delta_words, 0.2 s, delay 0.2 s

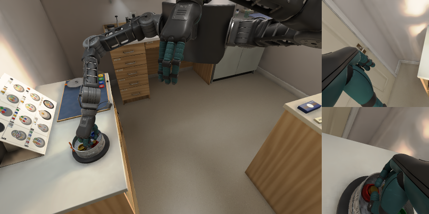R -339 613 451, 0 100 -1, -30 -1 -96, 4, tips 18 32 106, 18 59 108, 6 44 68, -10 41 61. L 23 199 378, 0 100 0, 42 0 91, 96, tips 15 12 123, 21 -106 124, 4 -106 125, -13 -107 122. Base. Camera 1537, -3 67 75, 100 4 0

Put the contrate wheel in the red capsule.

R left 1 down 4 close 3t500501499i500497499m500500500r500500500 L right 0 B500500500
